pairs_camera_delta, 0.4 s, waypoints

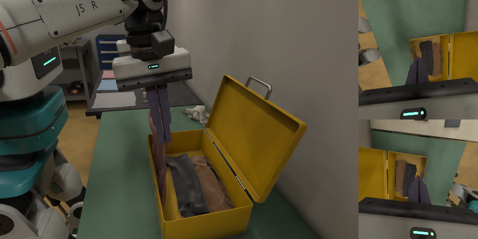R -31 33 433, 10 86 49, -97 20 -15, 3. L -86 -75 635, 11 87 49, 97 -20 15, 3. Base. Camera 511, 3 -89 -46

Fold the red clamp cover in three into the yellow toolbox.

R: position x=+2 y=+7 z=+4 grip=+1 | L: position x=+2 y=+7 z=+4 grip=-3 | base forward=+0 left=+0 turn_left=+0.0
